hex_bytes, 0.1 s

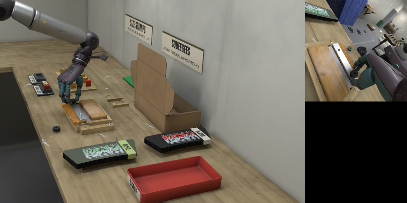R -286 564 1398, 0 100 0, -58 0 -82, 29, tips 15 25 125, 24 69 126, 7 69 126, -10 40 66, -21 39 59. Base. Camera 631, 1 37 93, 100 -4 0

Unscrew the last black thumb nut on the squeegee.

7FC7FA7FA7FA8077E8C817FD8498008007B38008007B4801800800800800800800800800800
